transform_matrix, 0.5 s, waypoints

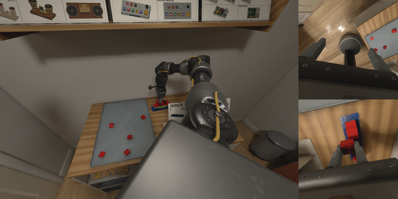R 402 -646 115, 0 1 -100, 76 -65 0, 30. L 586 186 483, 0 0 -100, 0 -100 0, 110. Base. Head -54 41. Camera 99 -69 691, 44 -61 -66, -81 -58 0
right matrix: 0.650 0.760 0.002 0.402 0.760 -0.650 0.008 -0.646 0.008 -0.004 -1.000 0.115; gripper: 0.030
left matrix: 1.000 0.000 -0.001 0.586 0.000 -1.000 0.000 0.186 -0.001 0.000 -1.000 0.483; gripper: 0.110
base: 0.000 0.000 0.000
head: -0.950 0.721

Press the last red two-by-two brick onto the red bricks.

right matrix: 0.643 0.766 -0.001 0.395 0.766 -0.643 0.000 -0.681 0.000 -0.001 -1.000 0.102; gripper: 0.000
head: -0.948 0.721
